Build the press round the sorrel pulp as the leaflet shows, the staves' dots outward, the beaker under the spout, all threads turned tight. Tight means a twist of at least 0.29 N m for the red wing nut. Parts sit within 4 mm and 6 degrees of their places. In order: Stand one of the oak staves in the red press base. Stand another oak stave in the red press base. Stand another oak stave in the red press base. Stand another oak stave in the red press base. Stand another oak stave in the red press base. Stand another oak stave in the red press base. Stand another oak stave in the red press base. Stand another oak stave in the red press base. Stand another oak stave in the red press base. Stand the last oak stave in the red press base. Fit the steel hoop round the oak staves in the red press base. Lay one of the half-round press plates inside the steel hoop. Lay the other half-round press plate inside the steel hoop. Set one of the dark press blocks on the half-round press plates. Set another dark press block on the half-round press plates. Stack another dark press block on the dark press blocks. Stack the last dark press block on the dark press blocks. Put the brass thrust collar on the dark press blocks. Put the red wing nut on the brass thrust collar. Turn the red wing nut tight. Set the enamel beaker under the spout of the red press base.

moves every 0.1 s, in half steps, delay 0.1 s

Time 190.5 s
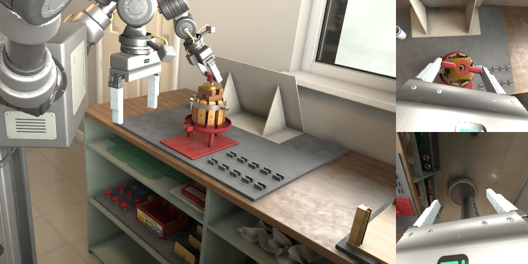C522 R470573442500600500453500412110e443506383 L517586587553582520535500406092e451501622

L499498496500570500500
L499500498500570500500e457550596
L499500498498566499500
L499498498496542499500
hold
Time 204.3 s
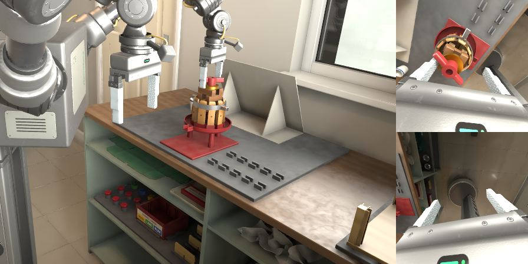C522 R470573441500600500453500412110e444505383 L515591580499600500451500413106e464510615

hold
hold
hold
L501498511500504500494
L500498527502506501500
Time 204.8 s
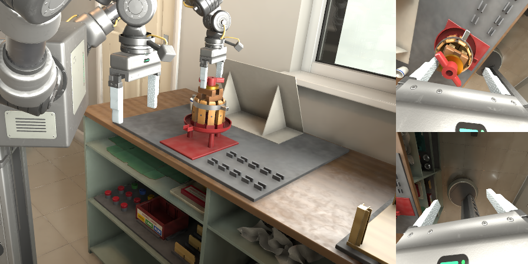C522 R470573441500600500453500412110e444505383 L516591580500600500450500413106e464510615

L500500535502508501500
L503500532500502500500
L503500518500462500500
L501500504500418500500e500506506
L500500500500398500500e498498499
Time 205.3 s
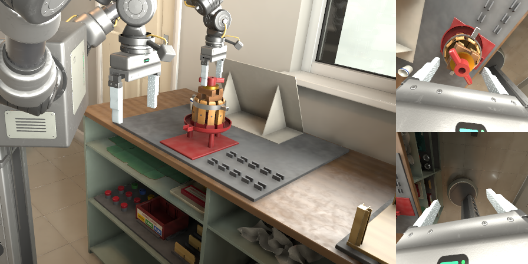C522 R470573442500600500453500412110e444505383 L516591587500600500457500410100e463510618

L498498499500396500500
L498498499500394500500e499498498
L499502502500394500500
L500500500500396500500e501498498
L500500500500394500500e499496498
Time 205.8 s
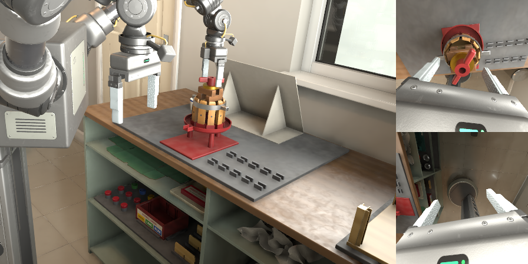C522 R470573442500600500453500412110e443506383 L516591587500600500558500418100e463511618

L500498500502394501500
L500500500500394500500e501498498
L500500500500394500500
L498500499500396500500e500500500
L500502500500396500500e498500499
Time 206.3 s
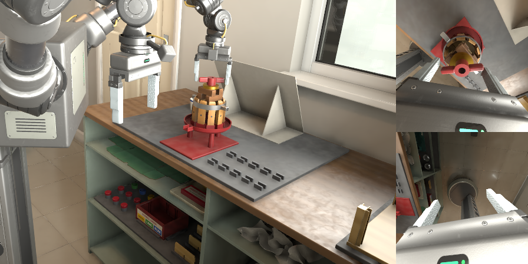C522 R470573442500600500453500412110e444505383 L516591587500600500600500494100e463510618

L500500500500396500500e500500500
L500498500500394500500e498498499
L500500500500402500460
L498500499500438500460
L499500502500478500460
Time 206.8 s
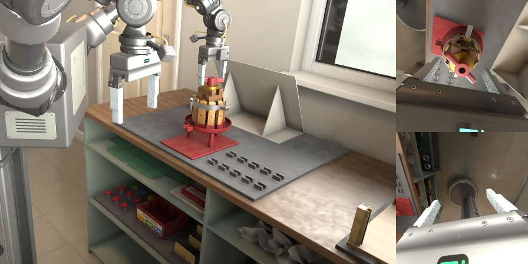C522 R470573442500600500453500412110e444506383 L516591587500600500562500578100e463511618

L499500502500498500460
L500500500500502500460
L500500500500500500460
L500500500500500500460
L500500500500500500465
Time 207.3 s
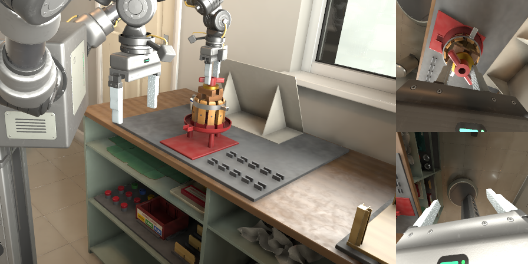C522 R470573442500600500453500412110e443506383 L516591587500600500554500584031e463512619

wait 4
L498500501
hold
hold
hold
L498500501500532500500e495490494
L498500501500564500500
L498500501500578500500
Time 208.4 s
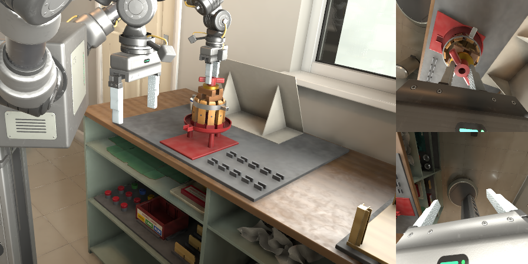C522 R470573442500600500453500412110e443506383 L516591587500600500562500579031e463511618

L498500501500578500500
L498500501500578500500
L498500501500576500500e493484489
L498500501500558500500
L498500501500538500500
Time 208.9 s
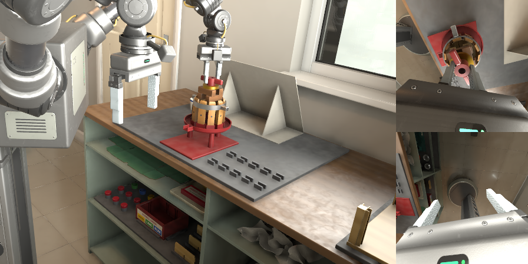C522 R470573442500600500453500412110e443506383 L516591587500600500598500519031e461508617

L498500501500530500500e502502501
L498500501500530500500e505508506
L498500501500528500500
L498500501500528500500
L498500501500530500500
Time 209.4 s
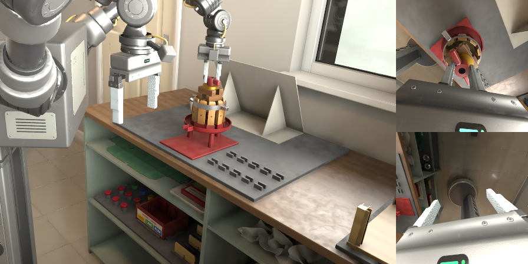C522 R470573442500600500453500412110e444506383 L516591587500600500599500489031e461508617

L498500501500530500500
L498500501500530500500
L498500501500528500500
L498500501500522500500
L498500501500516500500
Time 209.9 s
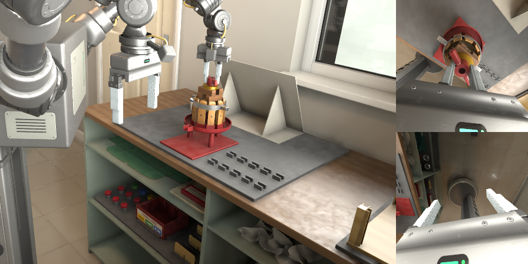C522 R470573441500600500453500412110e444506383 L516591587500600500593500463031e461507616

L499500502500500500500
hold
hold
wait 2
L499500502500500500500
L499500502500508500500
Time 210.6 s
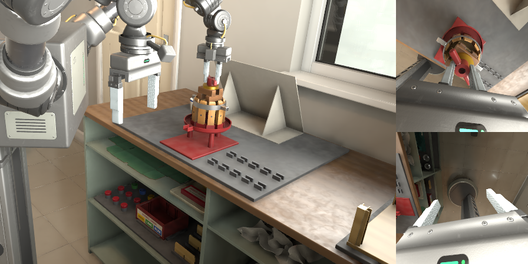C522 R470573441500600500453500412110e444506383 L516591587500600500592500461031e461507616

L499500502500516500500
L499500502500516500500e501504502
hold
hold
hold
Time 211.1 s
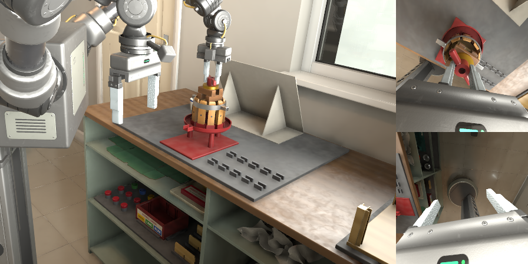C522 R470573441500600500453500412110e443506383 L516591587500600500590500456031e461508616

L499500502500504500519
hold
hold
hold
hold
hold
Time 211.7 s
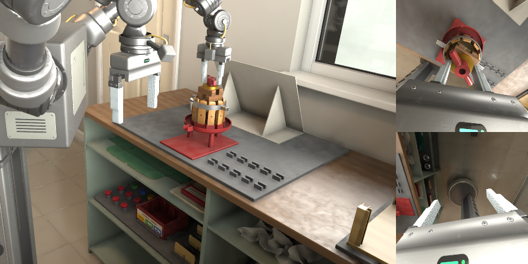C522 R470573442500600500453500412110e443506383 L516591587500600500589500454050e461508616

L499484502500498500500
L498458506500492500500
L495444532498478501500
L488446569495458503500
L485462606491442502528
